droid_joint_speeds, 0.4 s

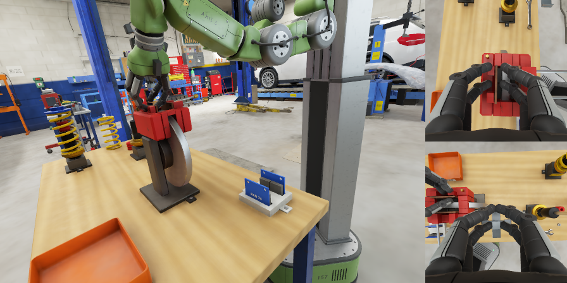R joints -31 26 55 42 140 121 -135, 615 137 349, 34 24 -91, 58 -82 0, 0, tips 19 -7 146, 18 6 146, -18 14 146, -18 -14 146. L joints 25 3 64 51 86 -139 77, 580 289 280, 31 -43 -85, -81 -58 0, 13, tips 18 15 147, 18 -15 147, -18 -15 146, -18 15 146. Torso joints 736. Base. Camera 430 839 331, -2 -95 -32, -99 6 -11

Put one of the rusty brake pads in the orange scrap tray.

[0.00, 0.00, 0.00, 0.00, 0.00, 0.00, 0.00, 1.00, 0.000, 0.000, 0.000, 0.000, 0.000, 0.000, 0.000, 0.000, 0.000, 0.000, 0.000, 0.000, 0.00, 0.00, 0.00, 0.00, 0.00, 0.00, 0.00, 1.00, 0.000, -0.014, 0.000, 0.000, 0.012, 0.000, 0.000, 0.007, 0.000, 0.000, -0.007, 0.000, 0.000, 0.000, 0.000, 0.000]
